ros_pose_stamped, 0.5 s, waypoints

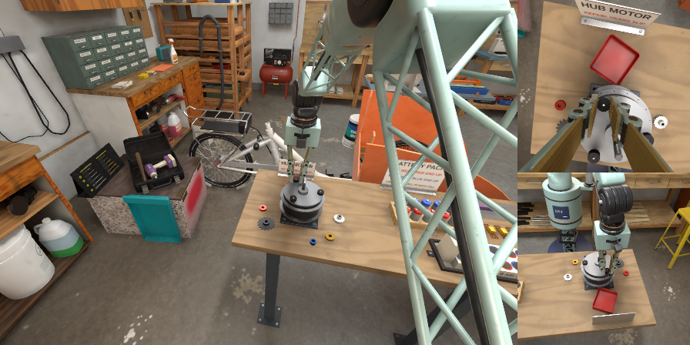R 812 367 146, 0 0 -100, 19 -98 0, 23. Base. Camera 61 241 732, 74 29 -60, 36 -93 0
pose: {position: {x: 0.8121, y: 0.3671, z: 0.1463}, orientation: {x: -0.995, y: -0.098, z: 0.000, w: 0.001}}
gripper: {position: 0.0226}
base: {forward: 0.0000, left: 0.0000, turn_left: 0.000}

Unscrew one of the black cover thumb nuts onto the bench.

pose: {position: {x: 0.8121, y: 0.3672, z: 0.1464}, orientation: {x: -0.876, y: -0.482, z: 0.000, w: 0.001}}
gripper: {position: 0.0000}
base: {forward: 0.0000, left: 0.0001, turn_left: 0.000}
